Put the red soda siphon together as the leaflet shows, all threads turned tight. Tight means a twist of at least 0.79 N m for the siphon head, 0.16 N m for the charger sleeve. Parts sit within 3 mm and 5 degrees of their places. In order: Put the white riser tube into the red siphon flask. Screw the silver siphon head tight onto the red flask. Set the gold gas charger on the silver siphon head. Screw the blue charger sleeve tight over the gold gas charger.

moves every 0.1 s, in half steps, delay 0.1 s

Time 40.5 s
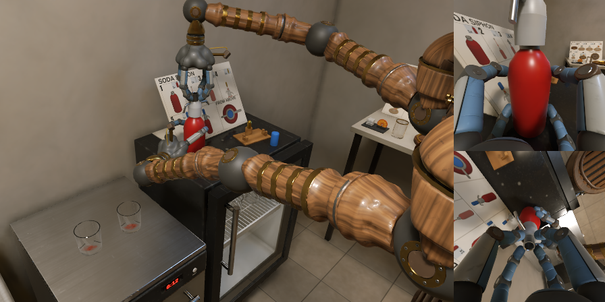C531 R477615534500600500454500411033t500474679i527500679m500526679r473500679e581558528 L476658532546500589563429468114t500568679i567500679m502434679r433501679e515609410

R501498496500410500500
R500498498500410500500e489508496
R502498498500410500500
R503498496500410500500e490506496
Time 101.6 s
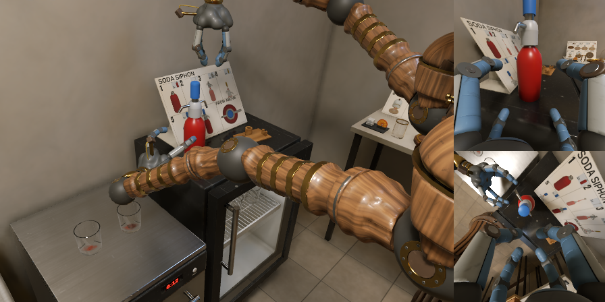C531 R490583538500600500568500573046t500467679i533500679m500533678r467500679e593532526 L464659509546500589563429468150t500585679i585500679m500415679r415500679e514603411

hold
hold
hold
hold
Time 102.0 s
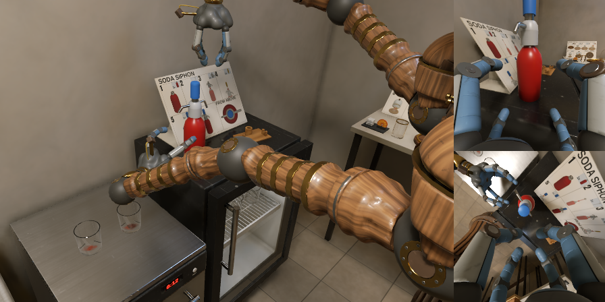C531 R490583538500600500568500573046t500467679i533500679m500533678r467500679e593532526 L464659509546500589563429468150t500585679i585500679m500415679r415500679e514603411

done
